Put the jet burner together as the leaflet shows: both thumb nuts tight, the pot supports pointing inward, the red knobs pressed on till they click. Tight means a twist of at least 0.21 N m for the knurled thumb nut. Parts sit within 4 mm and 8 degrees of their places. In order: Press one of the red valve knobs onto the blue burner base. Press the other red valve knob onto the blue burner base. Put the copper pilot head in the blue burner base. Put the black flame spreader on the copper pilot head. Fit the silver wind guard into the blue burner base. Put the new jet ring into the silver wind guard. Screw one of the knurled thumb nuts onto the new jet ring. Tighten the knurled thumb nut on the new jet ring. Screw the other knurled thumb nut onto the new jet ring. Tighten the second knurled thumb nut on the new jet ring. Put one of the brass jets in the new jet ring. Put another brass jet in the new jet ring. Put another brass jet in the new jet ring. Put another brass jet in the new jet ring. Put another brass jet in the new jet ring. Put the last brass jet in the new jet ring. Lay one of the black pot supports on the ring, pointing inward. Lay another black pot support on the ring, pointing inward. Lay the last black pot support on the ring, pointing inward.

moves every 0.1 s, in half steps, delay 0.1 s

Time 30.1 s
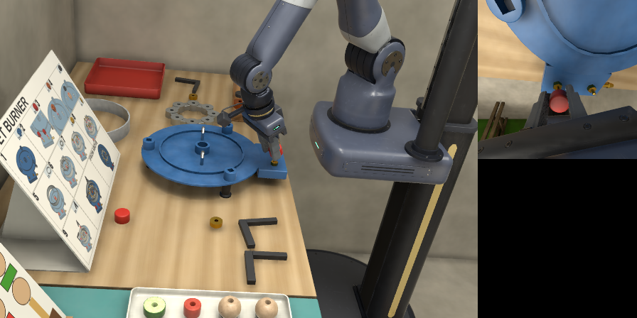C531 R538651517534592521448500585030e550522524

hold
hold
hold
R502502501
R502506501
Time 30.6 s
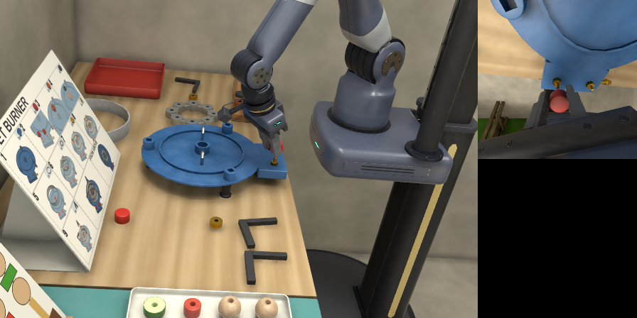C531 R538649516534592521448500585030e552521524

R502510501
R500512503
R500508503
hold
R502500501
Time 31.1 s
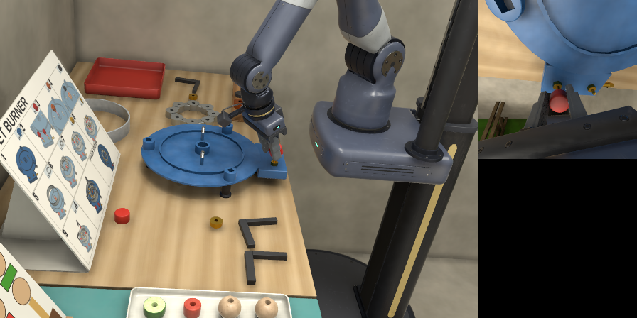C531 R538652517534592521448500585030e550522523

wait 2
R502504501
R502510501
R500512503
R499510502
hold
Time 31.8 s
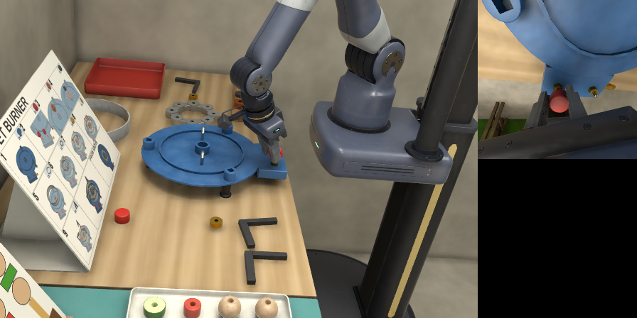C531 R538654517534592521447500585030e548523523

hold
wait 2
R502498501
R502496501
hold
hold
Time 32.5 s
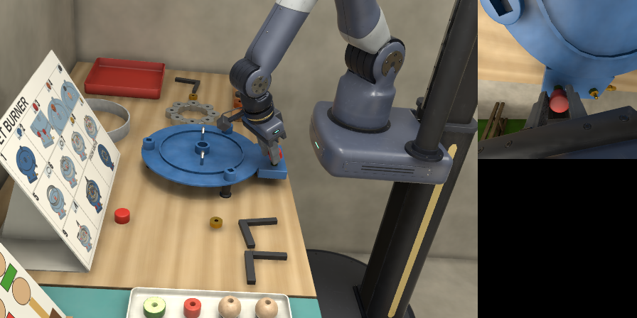C531 R538654516534592521448500585030e548523522

hold
R502498501
R502496501
hold
R500498503
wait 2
R502494501
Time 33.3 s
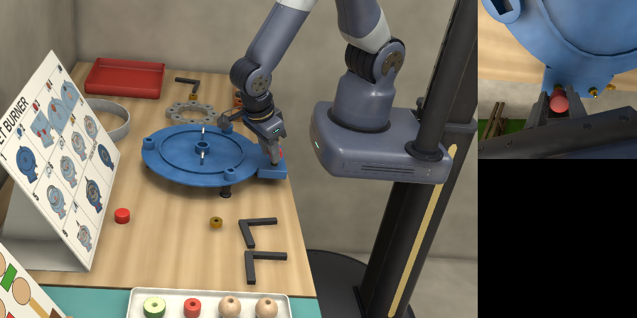C531 R538654516534592521447500585030e548523523

R502492501
R502498501
R502508501
R500512503
R500510503
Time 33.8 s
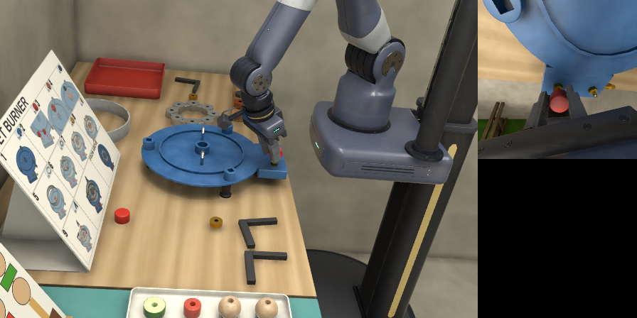C531 R538654516534592521448500585030e548523523

R499506502
hold
hold
R503504503
hold
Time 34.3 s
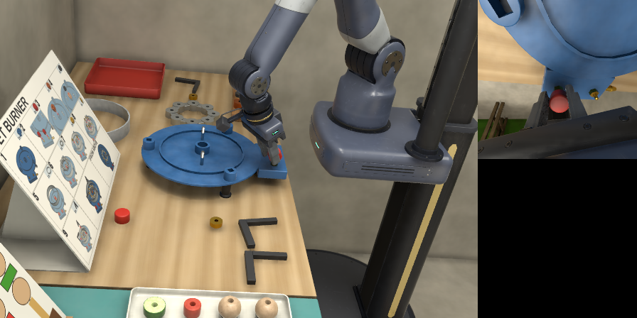C531 R538655516534592521448500585030e547524522

R503496503
R503492503
hold
hold
hold
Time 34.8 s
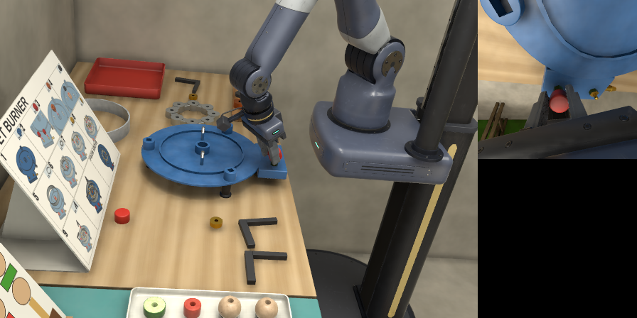C531 R538654516534592521447500585030e548524522

R502498501
R502496501
hold
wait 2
R500494503
R500492503
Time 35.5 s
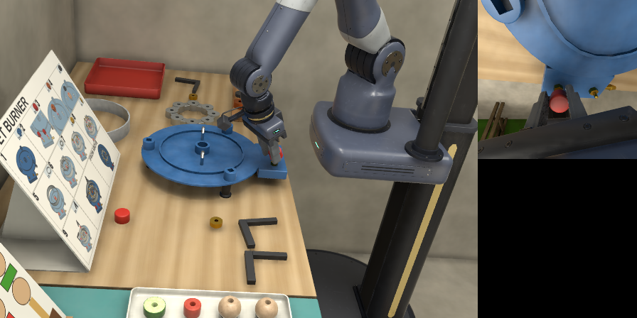C531 R538654516534592521448500585030e548523522

R502498501
R502508501
R502512501
R499510502
R499508502
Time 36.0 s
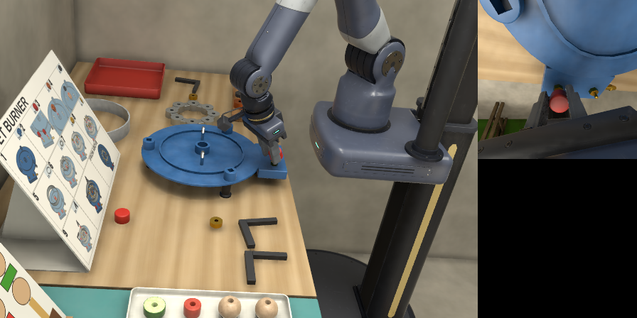C531 R538654517534592521448500585030e548524522

hold
hold
hold
R503500503
R503496503
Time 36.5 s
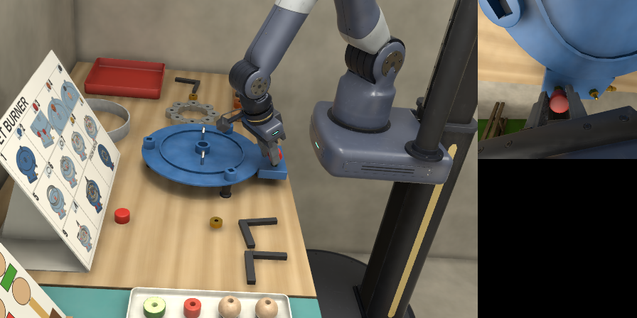C531 R538655516534592521448500585030e547524522

hold
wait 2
R503498503
R503496503
hold
hold
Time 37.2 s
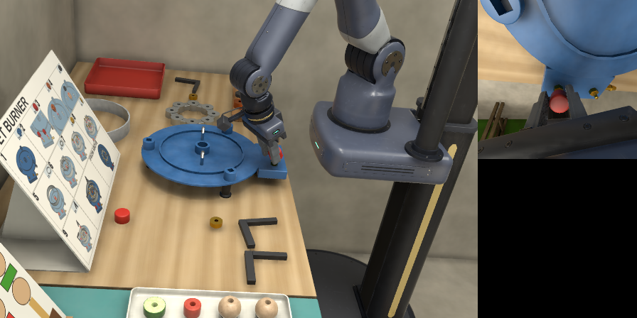C531 R538654516534592521448500585030e548523522

hold
R500490503
R500480503
R502478501
R502484501
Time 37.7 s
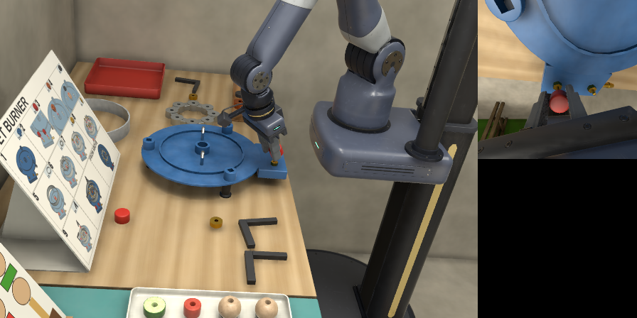C531 R538652517534592521447500585030e550522523

R500490500
R499492502
hold
hold
R502500501
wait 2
R500502503
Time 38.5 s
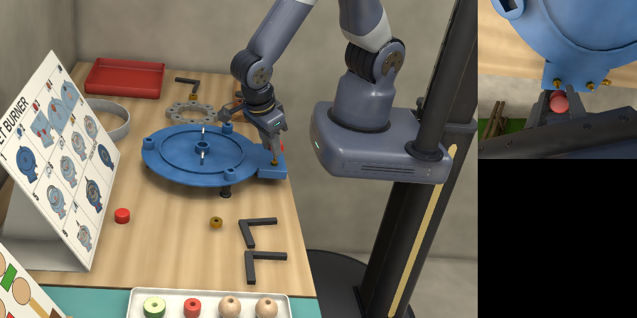C531 R538649516534592521448500585030e551521524

R499506502500502500500
R499510502
R502512501
R502508501
hold
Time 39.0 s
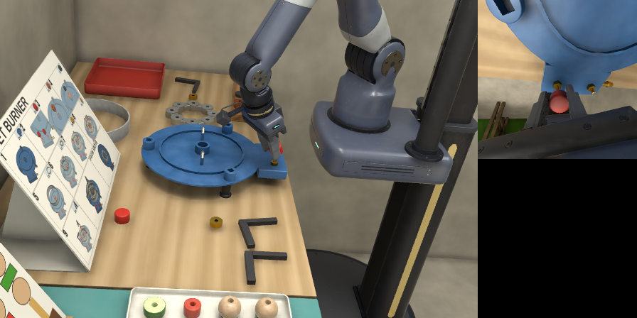C531 R538652516534592521448500586030e550522524

hold
hold
R500506503
R500510503
R502510501
R502508501
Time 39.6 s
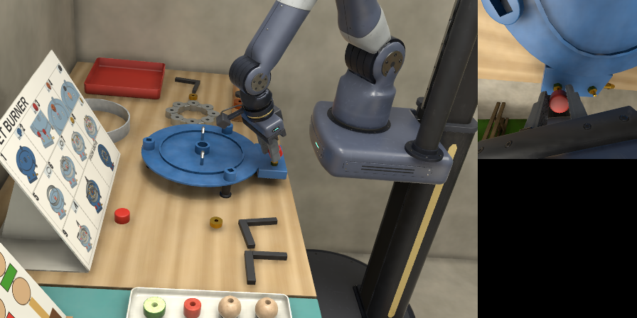C531 R538653517534592521448500586030e549523523

R502506501
hold
hold
R502498501
R502496501
hold
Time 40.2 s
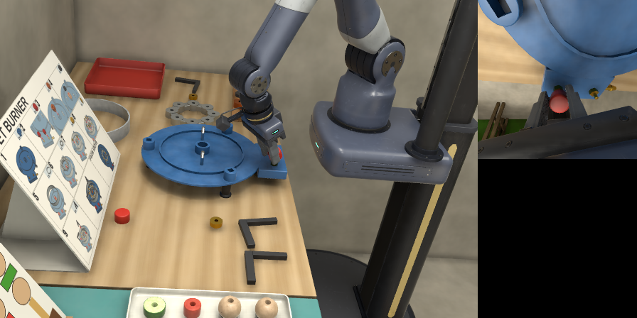C531 R538654516534592521448500586030e548524522

hold
R499498502
hold
hold
R502498501
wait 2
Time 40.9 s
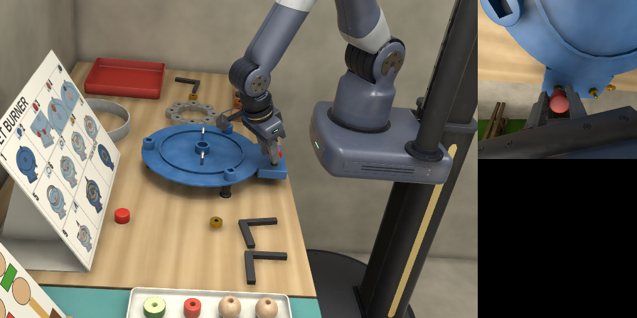C531 R538654516534592521448500586030e548523523

hold
R500492503
R500490503
R502498501
R502508501
R502512501
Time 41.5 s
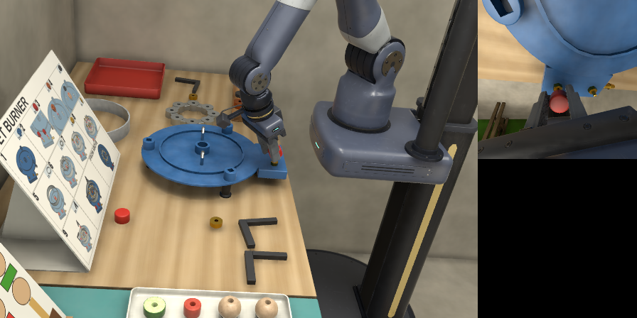C531 R538653516534592521448500586030e549523523

R500510503
R502506501
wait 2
R502500501
R502496501
hold
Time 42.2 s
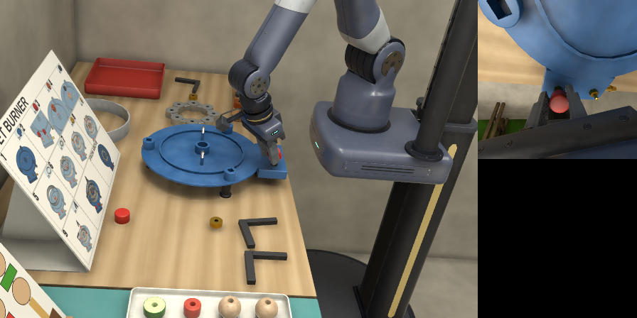C531 R537655516534592521448500586030e547524522

hold
R500498503
hold
hold
R502498501
R502496501
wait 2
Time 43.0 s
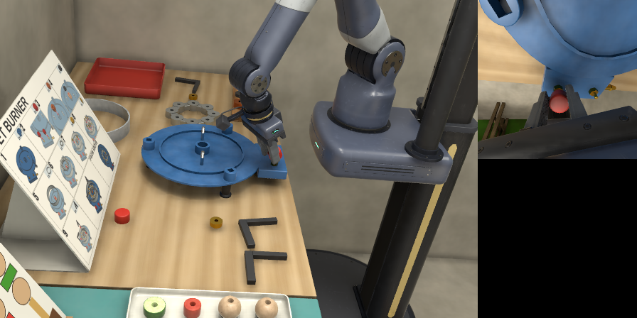C531 R538654516534592521448500586030e548523523

hold
R502494501
R502492501
R500498503
R500508503
R502512501
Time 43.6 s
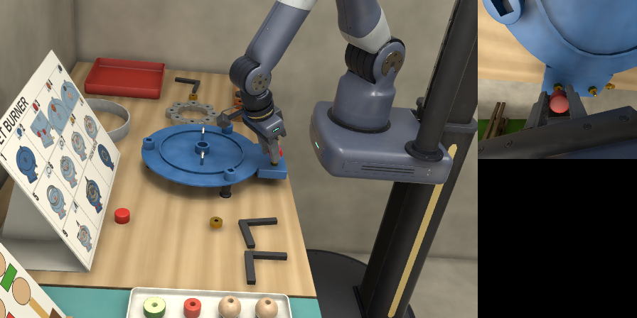C531 R538653516534592521448500586030e549523523

R502510501
R502508501
hold
R499504502
hold
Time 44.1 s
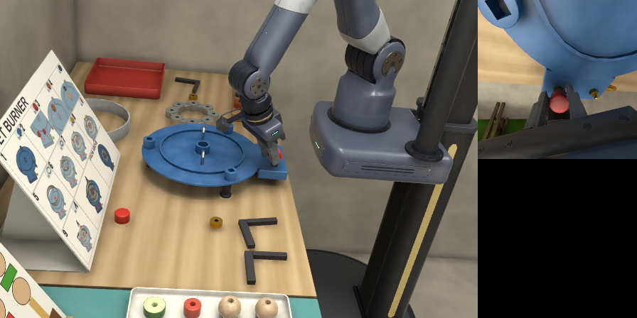C531 R538655516534592521448500586030e547524522

hold
R503496503
R503494503
hold
hold
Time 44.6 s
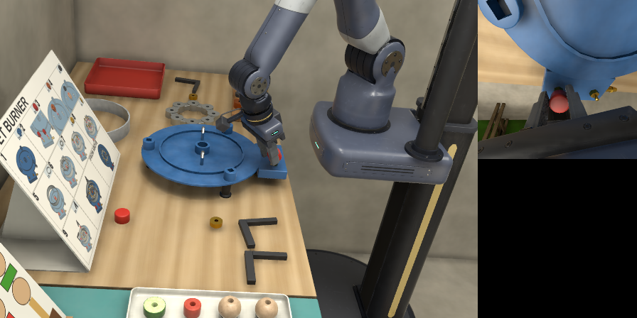C531 R537655516534592521448500586030e547524522

hold
R503496503
hold
hold
hold
R502488501
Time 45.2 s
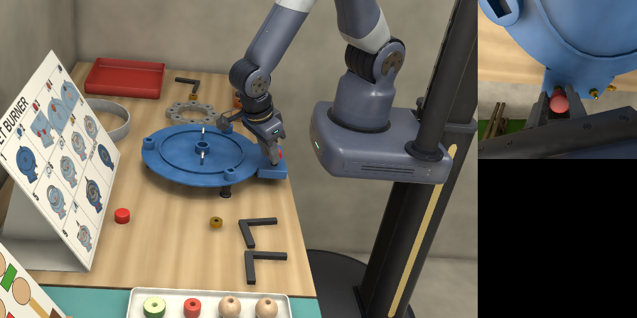C531 R538654516534592521448500586030e548524522

R502478501
R500478503
R500484503
R500488500
R500490500
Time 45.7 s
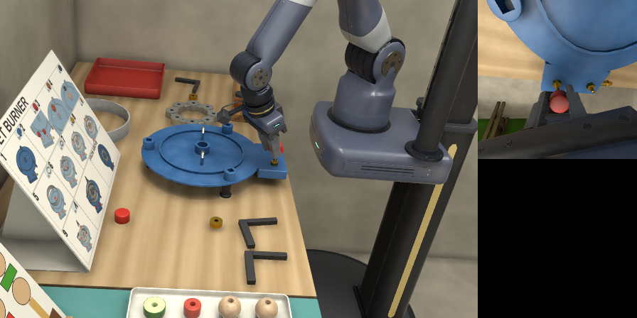C531 R538651517534592521448500586030e551521524

hold
hold
hold
R502500501497500503500
R502500501495500506500
R504498501495500509500
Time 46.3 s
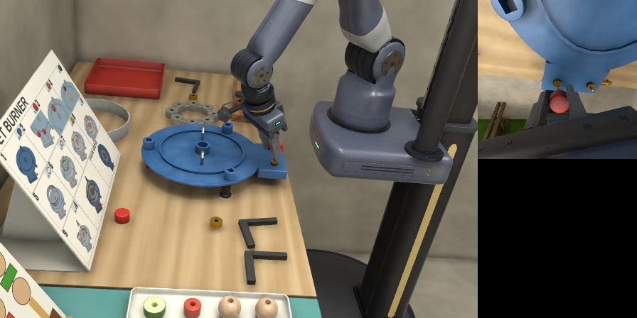C531 R538650516533592520448500586030e552520525

R503498500495500509500
R502500501
R502502501499500502500
R502504501
R502504501
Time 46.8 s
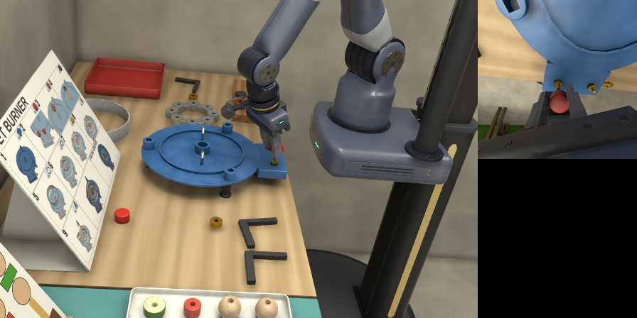C531 R538650516528594517448500586030e554519526

R500506503
R500510503
hold
hold
hold
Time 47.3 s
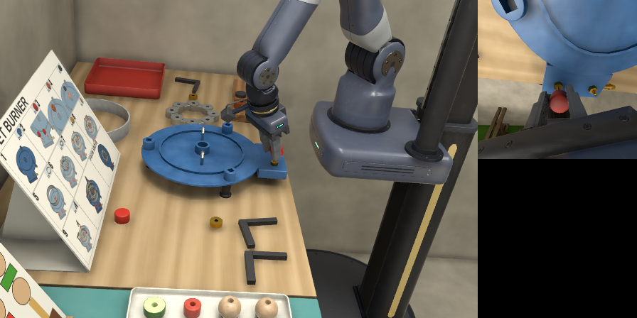C531 R538652516528594517448500586030e552520525

R502504501
R502510501
R502512501
R502510501
hold
hold
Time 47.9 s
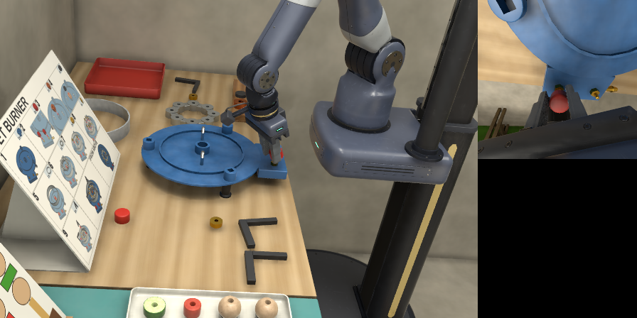C531 R538654516528594517448500586030e551521524

hold
R499498502
R499496502
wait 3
R502498501
R502496501
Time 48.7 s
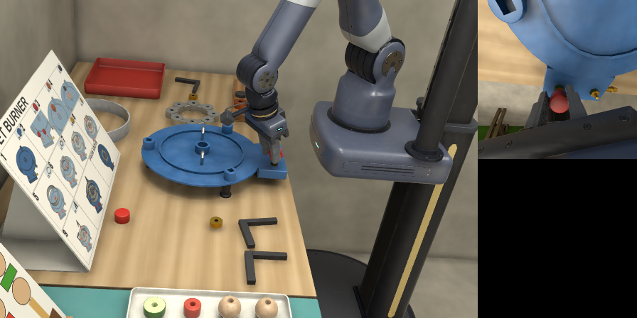C531 R538654516528594517448500586030e551521524

hold
hold
hold
R500494503
R500492503
R502498501
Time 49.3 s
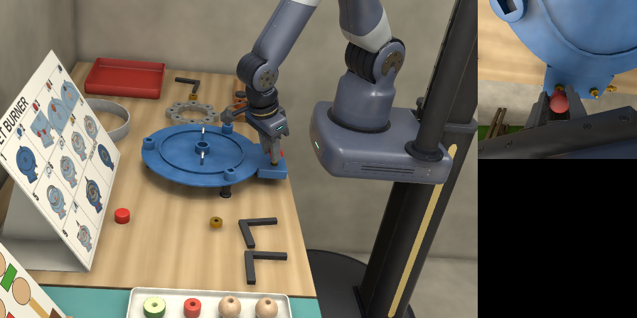C531 R538653516528594517448500586030e551521524

R502508501
R502512501
R502512501
hold
hold
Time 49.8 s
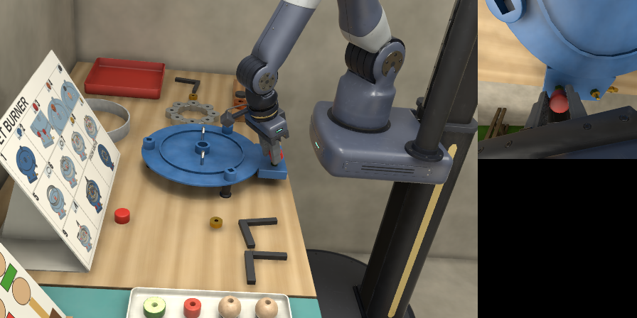C531 R538654516528594517448500586030e550522524

hold
R500500503
R500498503
R502498501
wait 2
R500498503
R500496503
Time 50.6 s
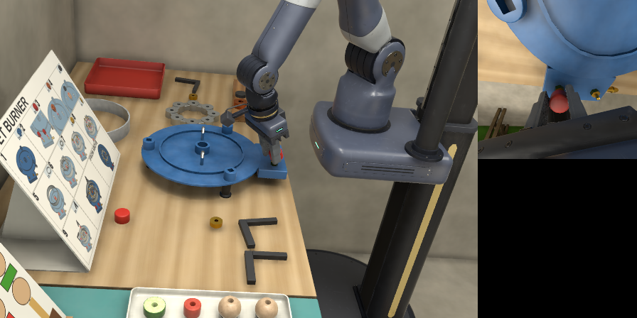C531 R538654516528594517448500586030e551521524

hold
hold
hold
R502494501
R502492501
R502498501
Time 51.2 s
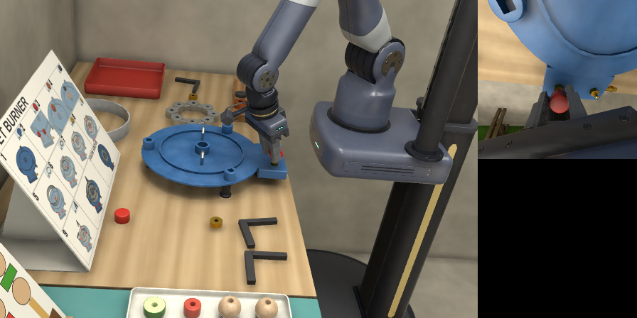C531 R538653516528594517448500586030e551521524

R502508501
R499512502
R499510502
R499508502
hold
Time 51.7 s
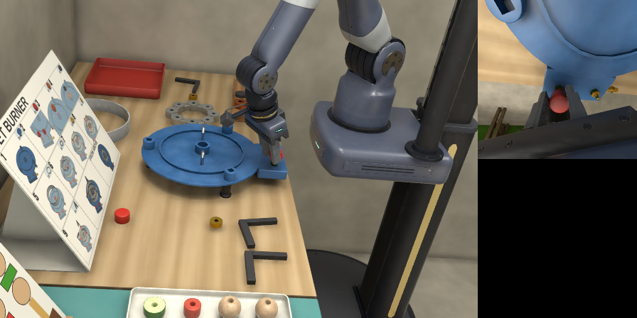C531 R538654516529594517448500586030e550522524

hold
hold
R500500503
R500496503
hold
hold
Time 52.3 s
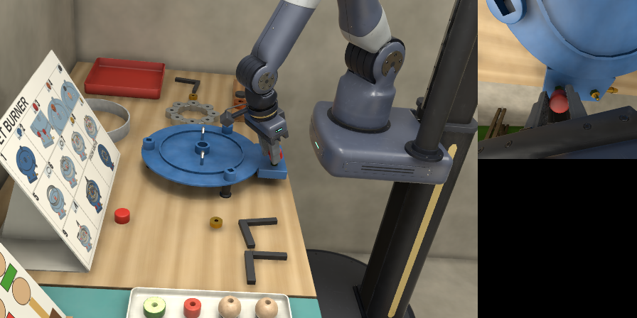C531 R538654516528594517448500586030e550522524

hold
R502498501
R502496501
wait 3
R502498501
R502496501
hold
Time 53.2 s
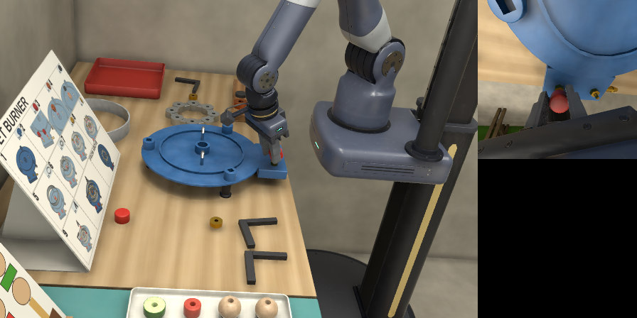C531 R538654516528594517448500586030e551521524

hold
hold
R500486503
R500476503
R502478501
R502486501
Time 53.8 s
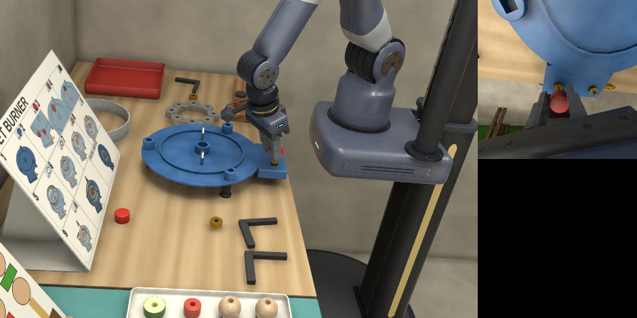C531 R538651516528594517448500586030e553519525

hold
hold
hold
R480502502492500506500
R458506504486500514500
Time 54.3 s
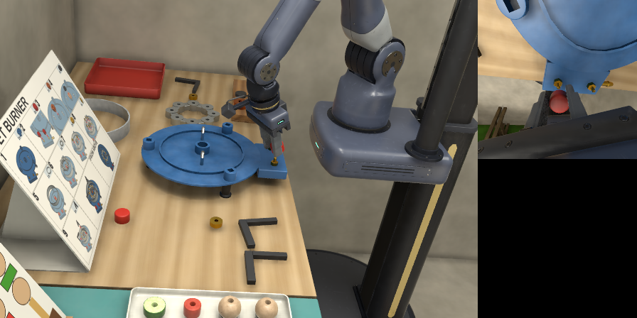C531 R538649516528594517448500586030e554519526

R440508509483500520500
R430508512481500526500
R425508515481500529500
R425508520484500528500
R431512523488500527500
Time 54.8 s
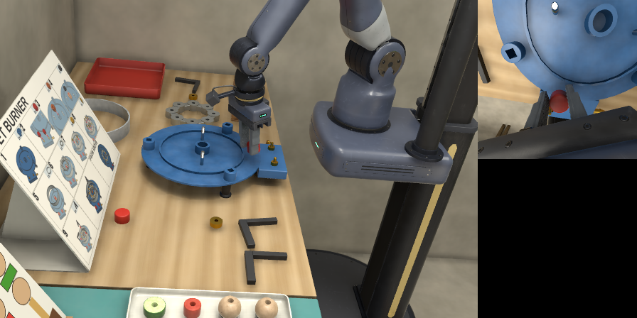C531 R522651518510600502448503585030e552518532

R440516525492500525500
R460518519496500517500
R481518510497502510500
R495514503
R499508502
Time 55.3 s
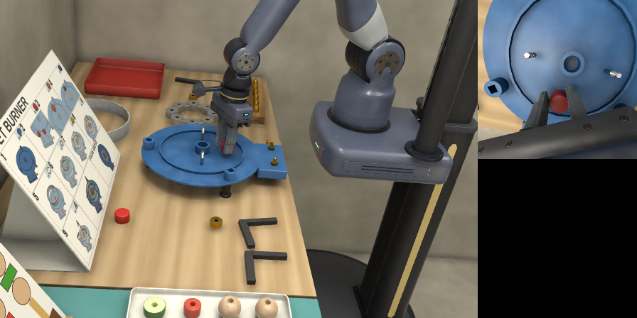C531 R509656523492600495448500585030e547520536

R502508501
R502510501500498500520
hold
R502502501500500500500
hold
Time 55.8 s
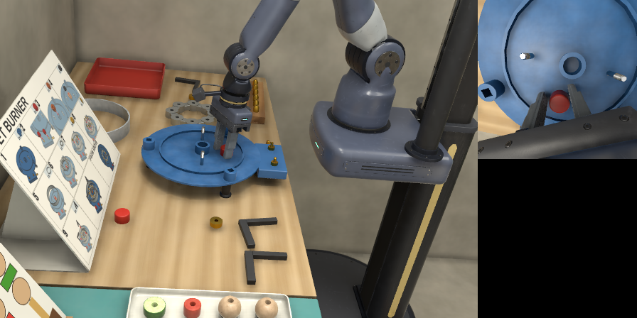C531 R509658523491599495447500585042e544522536

hold
hold
R503498503503500497500
R506498505505500494500
R508500506504500493500
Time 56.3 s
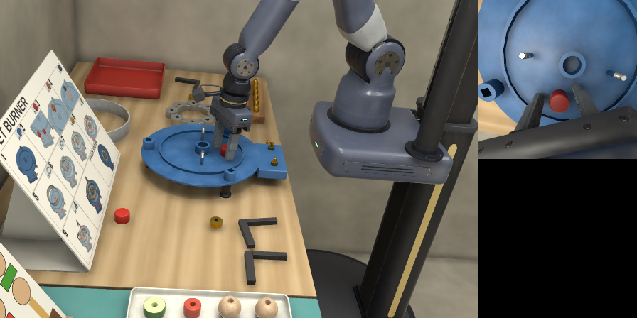C531 R509658524493600496448500585050e544522535

R509500508504500493500
R509500508504500493500
R507498504504500495500
R505498504503500497500
R503500503
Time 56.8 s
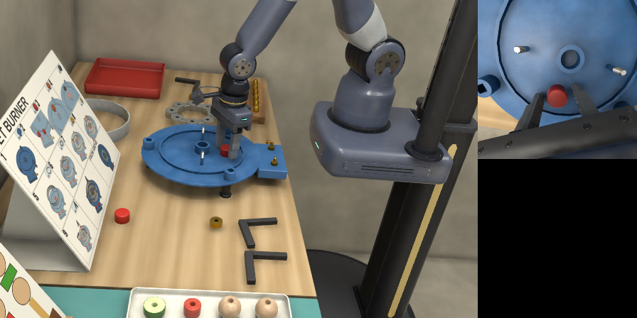C531 R511658525499600500448500585050e544522535

R503500503500500497500
hold
hold
R502500501500500500460
R502500501502500501460
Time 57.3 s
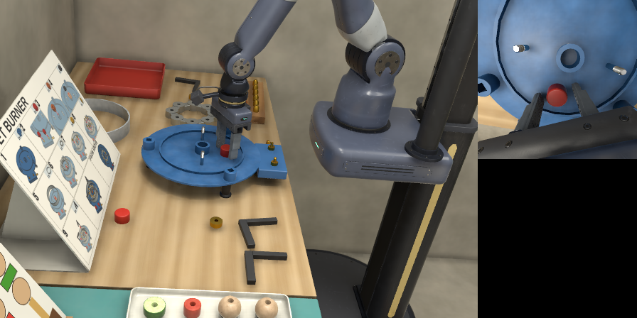C531 R511658525500600500448500585050e544523535

R502498501502500501460
R502498501
hold
R500500500498500499460
hold
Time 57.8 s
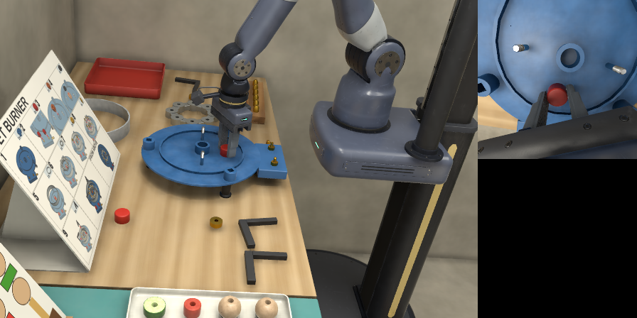C531 R511658525500600500448500585032e544522535

hold
R502496501
R502484501
R502470501
R500464503
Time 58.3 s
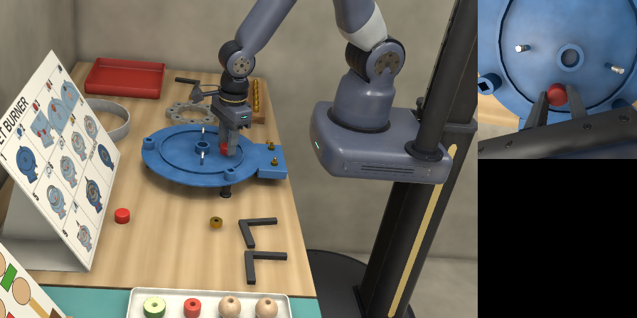C531 R511656525500600500448500585031e545522535

R500468503
R502480501
hold
hold
hold
R519496493
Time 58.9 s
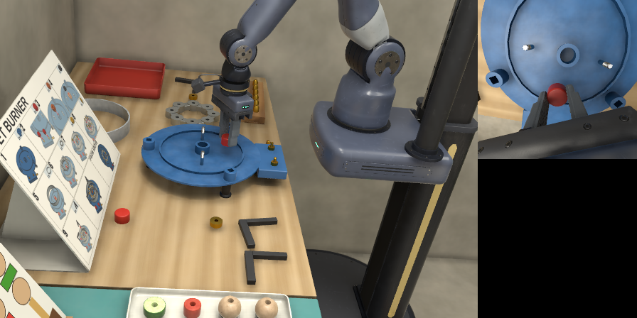C531 R511651525500600500448500585031e550518537

R539492485
R555488481
R562488482
R567490483
R570492486
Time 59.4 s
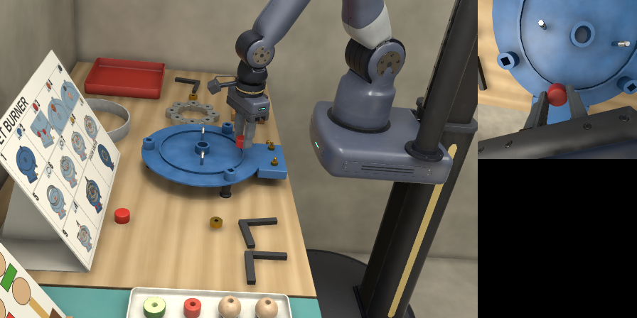C531 R522649521500600500448500585031e557515535

R569498490
R565502495
R549508497
R531514500
R514514502
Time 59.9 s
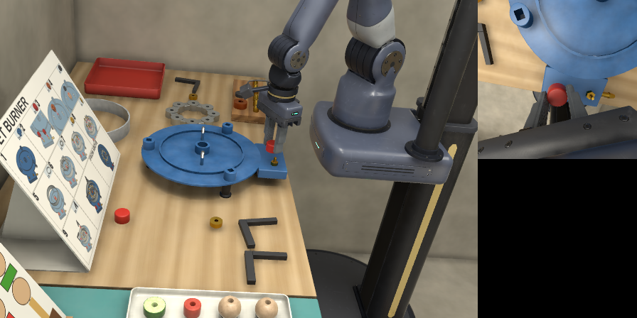C531 R538649518500600500448500585031e565512534

R504510501
hold
hold
hold
R502504501
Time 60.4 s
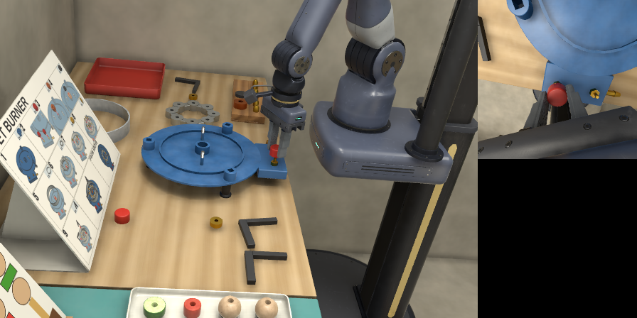C531 R540651518500600500448500585031e564513532

R502510501499506502500
R502510501502534501500
R502504501500564500500
R500502500500582500500
R499504502500590500500
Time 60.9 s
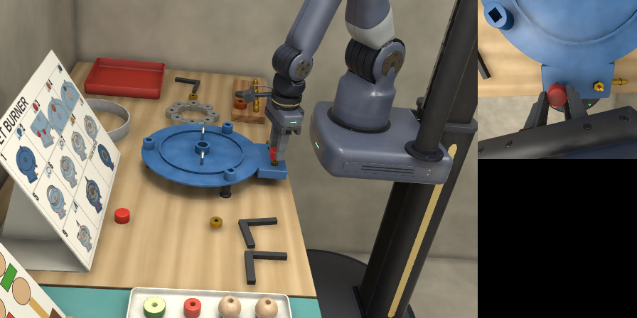C531 R541653518500600500470500595031e562514531

R499504502500592500500
R502504501499590502500
R502508501499566502500
R502510501500540500500
R500512503498518499500
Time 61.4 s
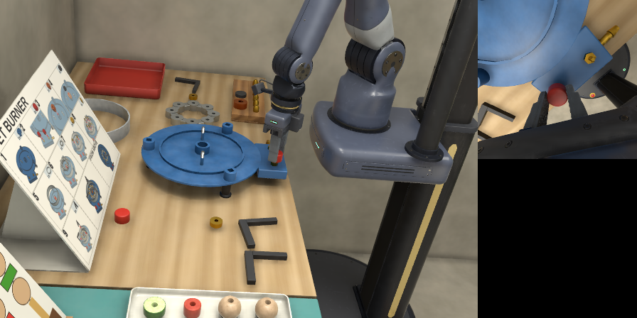C531 R540655518499600500548500588031e560515530

R500512503
R502506501500500500500
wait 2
R502500501
R502496501
hold
